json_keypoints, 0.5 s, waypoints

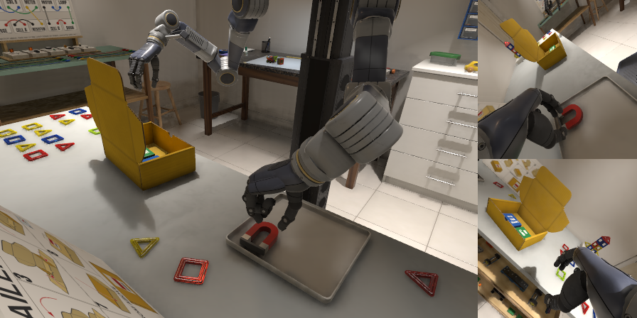R 405 -374 944, 16 4 -99, 95 26 17, 57, tips 15 11 124, 23 82 125, 6 83 125, -10 40 66, -21 39 59. L 576 310 869, 1 -1 -100, -15 99 -1, 27, tips 15 -26 124, 24 -67 126, 6 -67 126, -10 -40 66, -21 -39 59. Base. Camera 926 555 1209, -64 -60 -47, -70 72 3
{"right": {"points": [385.5, -379.4, 1062.3, 368.4, -384.1, 937.6, 441.4, -364.2, 950.5], "thumb": [15.1, 10.9, 124.3], "index": [23.4, 82.5, 125.2], "middle": [6.5, 82.9, 125.1], "ring": [-9.9, 40.3, 66.0], "little": [-20.9, 39.5, 59.3]}, "left": {"points": [574.6, 311.4, 988.7, 572.0, 332.8, 868.3, 579.1, 286.8, 869.0], "thumb": [14.8, -25.8, 124.0], "index": [23.6, -67.5, 125.5], "middle": [6.5, -67.3, 125.6], "ring": [-9.7, -40.0, 66.1], "little": [-20.9, -39.3, 59.2]}, "base": [0.0, 0.0, 0.000]}

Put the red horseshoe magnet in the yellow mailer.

{"right": {"points": [386.0, -379.8, 1062.1, 368.5, -384.5, 937.5, 441.6, -364.6, 950.1], "thumb": [14.9, 12.0, 124.3], "middle": [6.5, 83.3, 125.1], "ring": [-10.0, 39.7, 66.0], "little": [-21.4, 39.5, 59.4]}, "left": {"points": [576.1, 312.8, 938.7, 573.4, 334.3, 818.3, 580.5, 288.1, 819.0], "thumb": [14.7, -25.7, 124.0], "index": [23.4, -67.4, 125.9], "ring": [-9.6, -40.0, 66.2], "little": [-21.3, -39.5, 59.4]}, "base": [-0.5, 0.7, 0.000]}
